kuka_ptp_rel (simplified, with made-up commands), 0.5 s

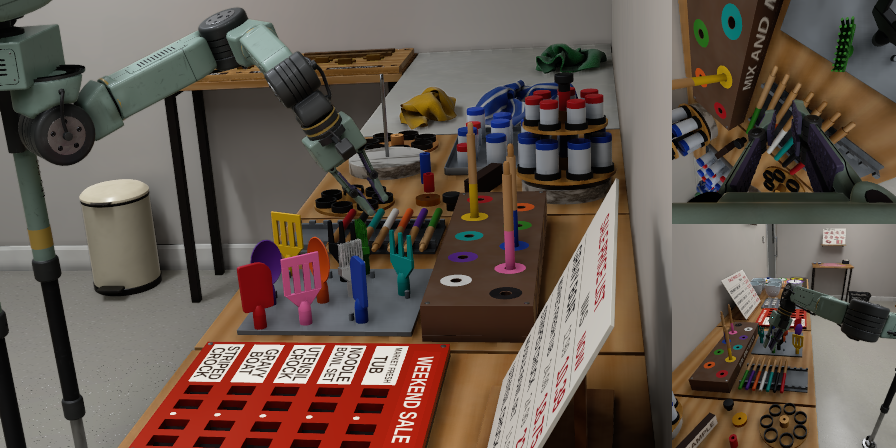R joints -38 108 90 107 101 87 -3, 784 -92 110, 43 21 -88, -82 -33 -47, 20. Torso joints 598. Base. Camera 948 -1878 655, -12 94 -31, 99 10 -8

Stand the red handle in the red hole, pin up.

PTP_REL {A1 -3.92, A2 -1.03, A3 2.79, A4 -0.09, A5 -12.09, A6 7.67, A7 29.81}
